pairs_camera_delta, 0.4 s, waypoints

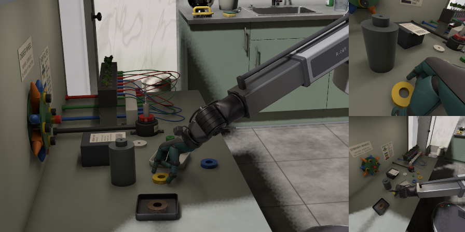R -38 173 1509, -33 94 5, -56 -24 79, 40, tips 15 7 122, 16 88 122, 6 36 86, -9 31 78, -19 32 70. Camera 1486, -2 -94 -33

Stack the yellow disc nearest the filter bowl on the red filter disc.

position x=+0 y=+7 z=+2 grip=-17 thumb thumb_x=+0 thumb_y=+10 thumb_z=+0 index index_x=+0 index_y=-14 index_z=+0 middle middle_x=+0 middle_y=+0 middle_z=+0 ring ring_x=+0 ring_y=+0 ring_z=-1 little little_x=+0 little_y=+0 little_z=+0
